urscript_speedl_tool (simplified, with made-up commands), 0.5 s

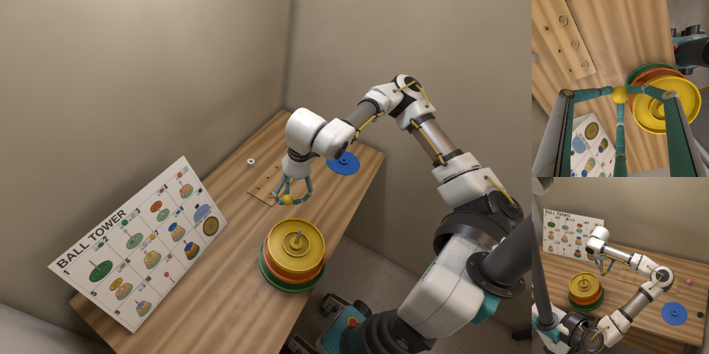R 106 688 499, -2 100 3, 11 3 -99, 30, tips 0 -21 199, 18 11 199, -18 11 199. Base. Camera 862, 4 76 65, 100 -5 0

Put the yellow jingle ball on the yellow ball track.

speedl(in_tool([0.008, 0.088, 0.000, -0.03, 0.02, -0.02]), a=5)
rq_move(233)
set_thumb([0.000, 0.000, 0.000])
set_index([0.000, 0.000, 0.000])
set_middle([0.000, 0.000, 0.000])
set_base([0.000, 0.000, 0.000])
